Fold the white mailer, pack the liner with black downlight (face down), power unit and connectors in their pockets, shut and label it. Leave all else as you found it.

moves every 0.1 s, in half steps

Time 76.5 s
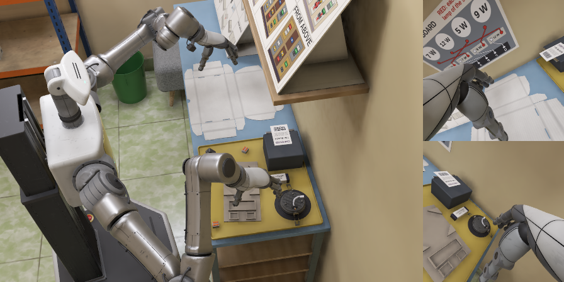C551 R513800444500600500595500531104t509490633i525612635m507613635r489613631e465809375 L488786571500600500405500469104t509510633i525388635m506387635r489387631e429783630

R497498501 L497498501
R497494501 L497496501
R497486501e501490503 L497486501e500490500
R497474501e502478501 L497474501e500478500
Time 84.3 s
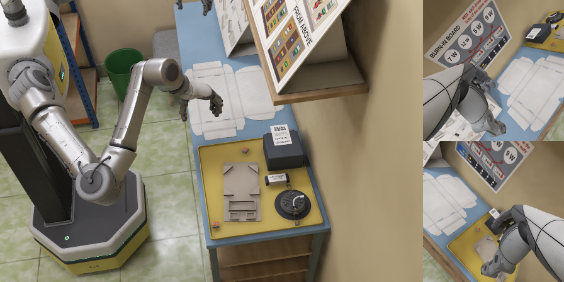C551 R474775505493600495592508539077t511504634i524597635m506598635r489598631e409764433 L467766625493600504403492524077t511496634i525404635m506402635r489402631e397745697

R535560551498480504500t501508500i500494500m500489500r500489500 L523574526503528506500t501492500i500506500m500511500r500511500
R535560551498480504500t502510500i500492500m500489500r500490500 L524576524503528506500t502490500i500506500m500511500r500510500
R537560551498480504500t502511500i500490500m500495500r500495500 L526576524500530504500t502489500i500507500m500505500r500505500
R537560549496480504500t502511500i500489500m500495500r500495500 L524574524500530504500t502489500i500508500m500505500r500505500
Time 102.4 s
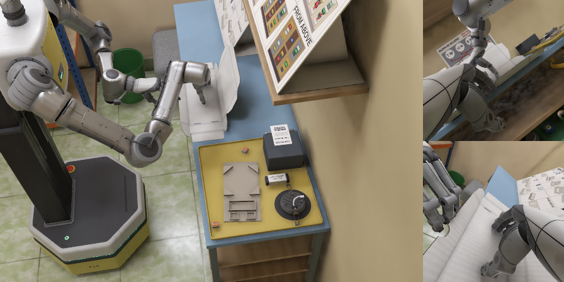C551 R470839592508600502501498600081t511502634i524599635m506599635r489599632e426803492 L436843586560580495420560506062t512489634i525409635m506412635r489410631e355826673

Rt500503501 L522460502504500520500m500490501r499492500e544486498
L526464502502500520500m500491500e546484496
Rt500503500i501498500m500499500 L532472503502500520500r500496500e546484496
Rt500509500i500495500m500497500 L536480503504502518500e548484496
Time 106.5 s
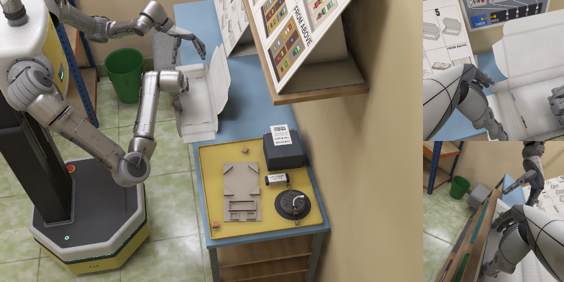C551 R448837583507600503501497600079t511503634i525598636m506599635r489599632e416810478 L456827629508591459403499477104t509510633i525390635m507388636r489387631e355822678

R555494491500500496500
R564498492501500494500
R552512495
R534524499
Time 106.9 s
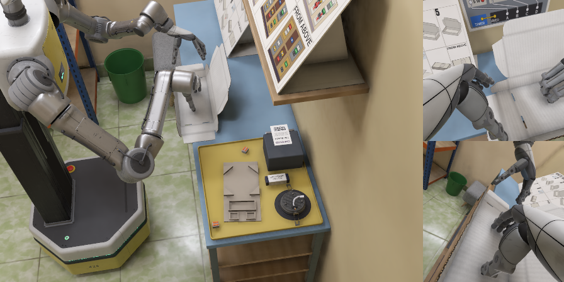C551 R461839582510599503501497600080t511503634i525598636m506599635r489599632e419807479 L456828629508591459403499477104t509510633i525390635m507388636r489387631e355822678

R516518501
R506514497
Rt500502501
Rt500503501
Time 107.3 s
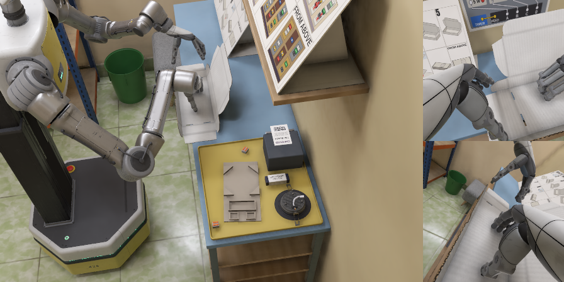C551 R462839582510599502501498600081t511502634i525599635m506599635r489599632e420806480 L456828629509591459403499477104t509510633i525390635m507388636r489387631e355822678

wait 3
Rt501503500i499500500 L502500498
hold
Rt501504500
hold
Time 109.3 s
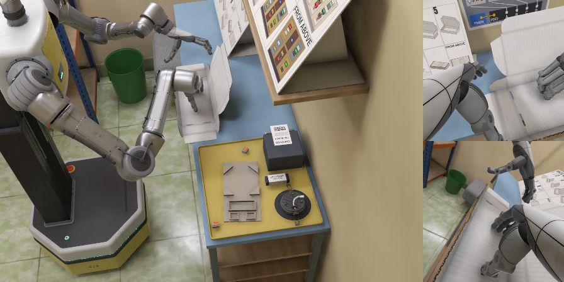C551 R462839582510599502502498600080t511503634i525599635m506599635r489599632e420806481 L456829629509591459403499477104t506539615i525359612m507358613r488358609e355823677

L502538478t499496502i500502501m500501500
Rt501506500 L500540478t500499500i500500501m500501501
L500536480t500499500i500499500m499500500r500501501
Rt501506501i500497501 L501524486t499493504i500503502m500502501r500505504
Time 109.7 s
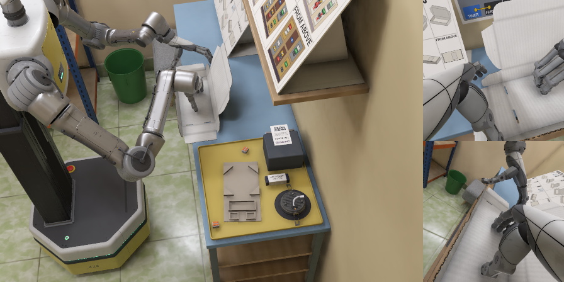C551 R463839582510599502501498600080t511503633i525599635m506599635r489599632e420806481 L457838624508591459403499478104t506537616i525359613m506359613r489360611e353826673

Lt500498501i500502501m500501501r500501501
L500502498t500495505i500504505m500504505r500504503
L502500500500498498500i500506507m500507508r500505504
Rt501507501 Lt501492508i500510509m500510509r500508507
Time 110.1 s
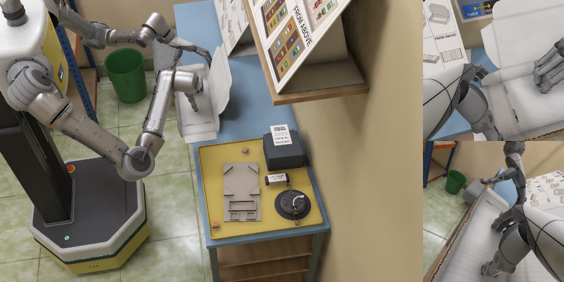C551 R463839582510599502501498600080t511503634i525599636m506599635r489599632e420806481 L457838624508591459403498478104t506536618i525365619m507365620r489366616e354826673

L500498498500498496500t500498504i500511509m500510509r500509508
L500498500t500504496i500502501m500510508r500510508
Ri499497500 L500496500i500498498m500511508r500511508
L500494502500498498500m500511507r500511507
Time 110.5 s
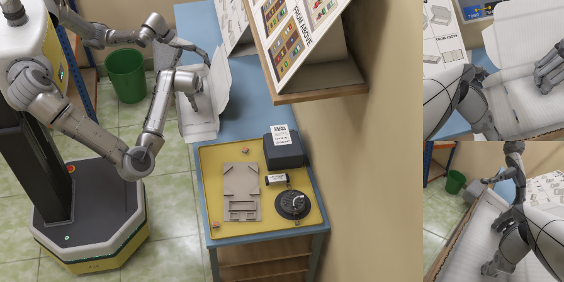C551 R463839582510599502501498600079t511503634i525599636m506599635r489599632e420806481 L457837624509591459403499477104t506538616i525368622m506378631r489378627e353827672

L498492502500496498500t500502497m500506503r500505503
L498492502m500506503r500505503
L498492502500498502500m500506502r500505502
Ri500498500 L500490502m500509502r500508502
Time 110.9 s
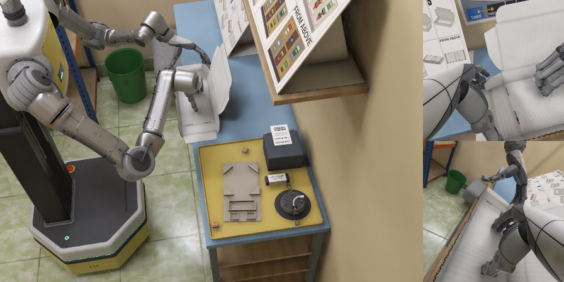C551 R463839582510599502501498600079t511503634i524598636m506599635r489599632e420806481 L457836625510591459403499475104t506539615i525368621m506386635r489386631e353827672

L500490500500498504500m500510501r500509501
L500492498m500511501r500510501
Rt501506500 L500494496500498502500m500511500r500506500
L499496494t499494504i500505502m500500501r500491499
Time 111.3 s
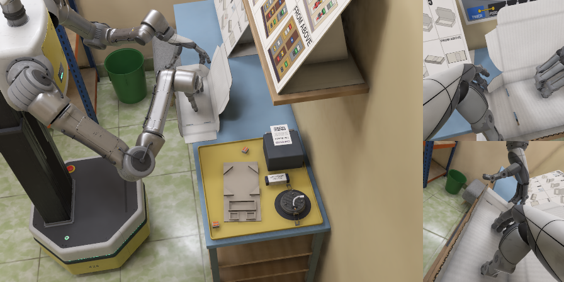C551 R463839582510599502501498600079t511503634i524598635m506599635r489599632e420806481 L457834625509591459404497474104t506539615i525368622m506399635r489396631e355826672

L501494492500498502500t498486509i500510505m500501500
Ri501498500 L501494486t498482511i500513507m500503500r500492499
L500494482500498500500t498474511i500518508m500511499r500502501
L502494474t497479506r500504501
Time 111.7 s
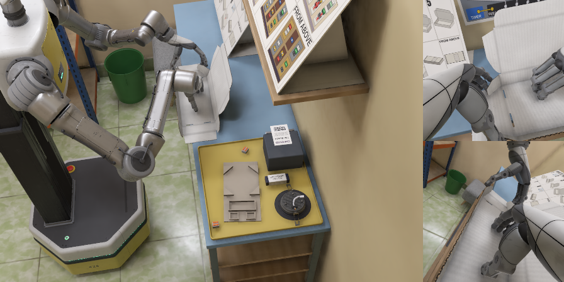C551 R463839582510599502502498600079t511503634i525598635m506599635r489599632e420806480 L457833622509591459404497472104t508516630i525386630m506404635r489387631e356827671

L503494466500498500500t497482506i499510503
Rt501507501 L504496461t496486504i499513505m500513498r500503500
L504500461t499475503i500523506m500514498r500506500
L504502461t500469500i500522504m500506499r500508500
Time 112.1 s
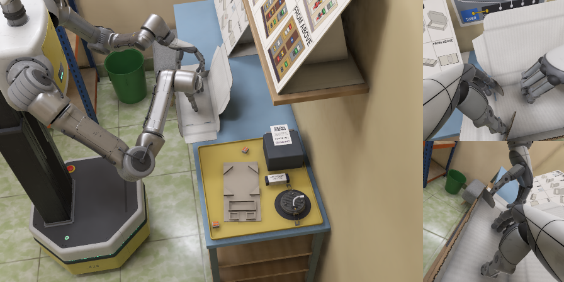C551 R463839582510599502502498600079t511503634i525598635m506599635r489599632e420806480 L458833615509591459404497472062t512491636i524406637m506418633r489394631e360828666

Ri500499501 L503504468500502500500t500472500i500518500r500510500
L502504478t498490500i500507499m500490502r500505500
L501504484t498500498i501497499m500489501
L501504488500502500500t497506498i501493500m500491501r500499500
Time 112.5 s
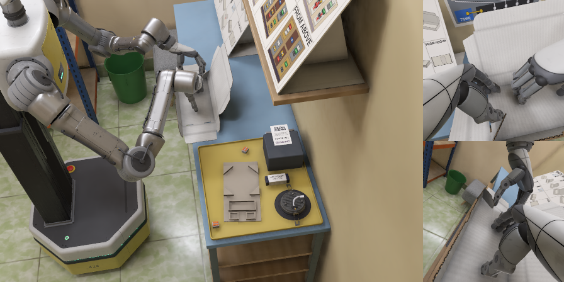C551 R463839582510599502501498600079t511503634i525598636m506599635r489599632e420806480 L459834610508591459404497473045t514474636i524416636m506410635r489400631e362829663

Ri500499500 L501504490t496514498i501488500m500491500r500497500
L501502490t499505499i501503499m500509500r500514500
L501502492t499505499i500504499m500509500r500514500
L499502494500502498500t499505500i500501500m500505500r500508500
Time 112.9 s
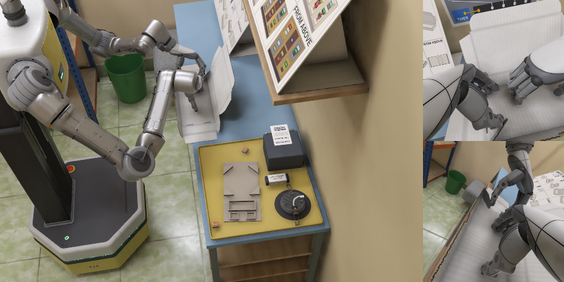C551 R463839582510599502501498600079t511503634i525598636m506599635r489599632e420806480 L459834608508591459404497474053t513483634i525414635m506413635r489412631e362829662

Lt499509500i500493500m500494500r500496500
Lt498511500i500490500m500490500r500491500
Lt498511500i500489500m500489500r500489500
Lt498511500i500489500m500490500r500489500
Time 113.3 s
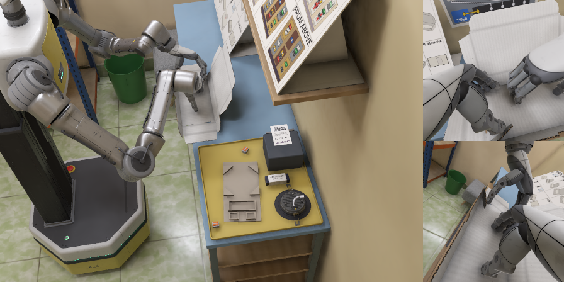C551 R463839582510599502501498600079t511503634i525598636m506599635r489599632e420806480 L459834608509591459403498475078t511496634i525402636m506401635r489401632e362829662

Lt498511500i500489500m500490500r500489500
Ri500500499 Lt499509500i500491500m500491500r500491500
hold
hold
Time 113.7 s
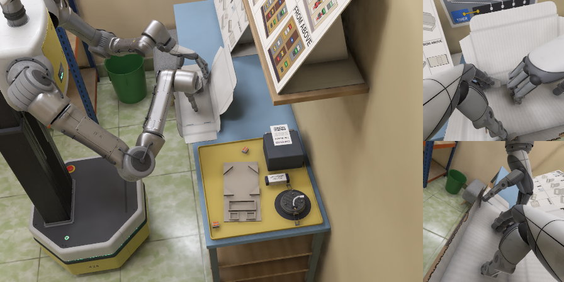C551 R463839582510599502501498600079t511503634i525598635m506599635r489599632e420806481 L459834608509591459403498475098t509506634i525392636m506391635r489390632e362829662

Lt500502499
L498500500
Ri500500501 Lt500502499
hold
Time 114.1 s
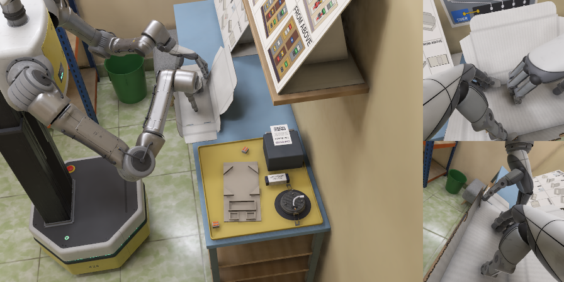C551 R463839582510599501501498600079t511504634i525599635m506599635r489599632e420806481 L459835608509591459403498475098t509506634i525392636m506391635r489390632e362829662

hold
hold
Rt501506501 L500496502t500498500i500501500m500502500
L499490506500498502500t501495500i500504500m500505500r500504500
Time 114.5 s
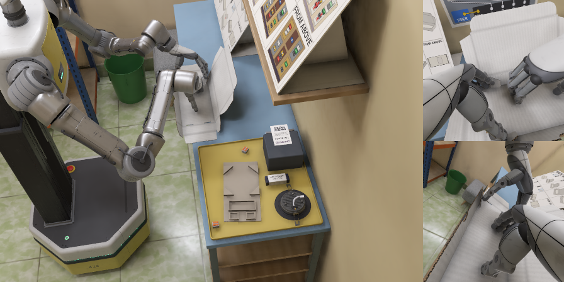C551 R463839582510599502501498600079t511504634i525598636m506599635r489599632e420806480 L459834608508591459403497474096t509505634i525393636m506392635r489390632e362829662

L499486508t501495500
L499482508t501495500i500504499m500506500r500505500
L497472512t501495500i500506499m500505500r500506500
L494458517500498498500t501494500i500504500m500505500r500508500
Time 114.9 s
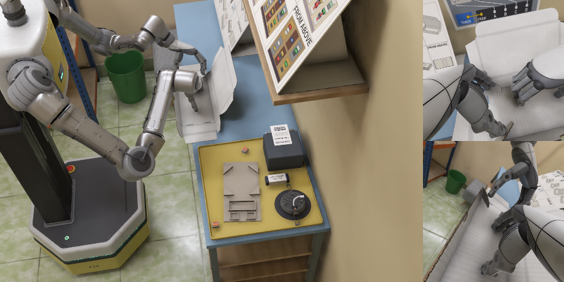C551 R463839582510599502501498600079t511504634i525598636m506599635r489599632e420806480 L458830610508591459404497474084t511499634i524399635m506399635r489396632e363828663

Rt501505500 L486440523503500492500t501494500i500505500m500505500r500509500e509482527
Ri500501500 L477432528510502483500i500505500m500505500r500504500
L464454525519504468500t500488500i500508500r500502500
L453486516526506453500t501482500i500510501m500504500
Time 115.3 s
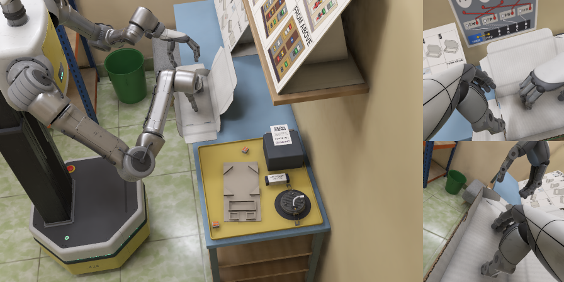C551 R463839582510599502501498600079t511503634i525598636m506599635r489599632e420806480 L453818616524592468404516475066t512488634i524407635m506405635r489404632e361826669

L449510511529506447500t500489500i500505500
L451520509531506445500t499502500i500499500m500501500r500501500
L453526508531508445500t497515500i500491500m500496500r500498500
L455530508529508447500t499507500i500499500m500503500r500505500e354514485
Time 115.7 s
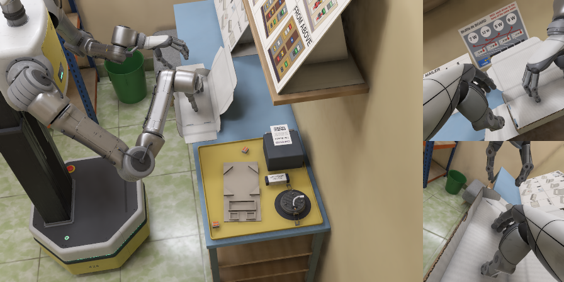C551 R463839582510599502501498600079t511503634i525598636m506599635r489599632e420806480 L446821619553584485415551486063t513486634i525408636m506406635r489404632e334831669

L462534506524506458500t499505500i500499500m500501500r500502500
Ri501501499 L476536502517506468500t499504500i500498500m500499500r500499500
L484536501514506473500t499507500i500494500m500494500r500494500
L488540503514504477500
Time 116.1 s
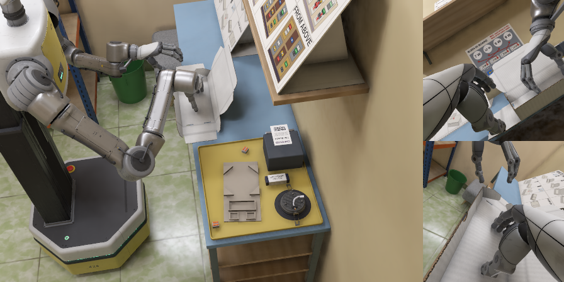C551 R463839582510599502501498600079t511503634i525599635m506599635r489599632e420806481 L440827620574568495432574500076t511495634i525403636m506403635r489403632e313834661

Ri500501500 L506552501509502485500
L530560501503502494500
L544544502e527516465
L545518504e540508498
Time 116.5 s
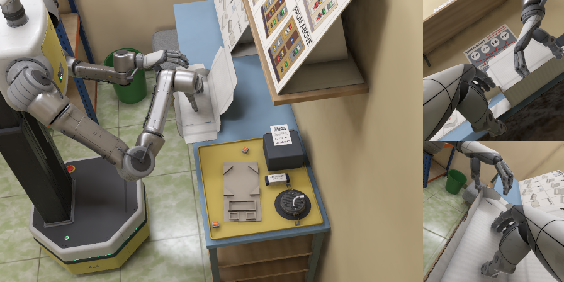C551 R463839582510599502501498600079t511504634i525599635m506599635r489599632e420806481 L445836621577564497436577503079t511497634i524402636m506402635r489401632e310838648

Ri500500501 L526502504e531502509
L508500501e513500505
hold
Rt501505501i499501500
hold
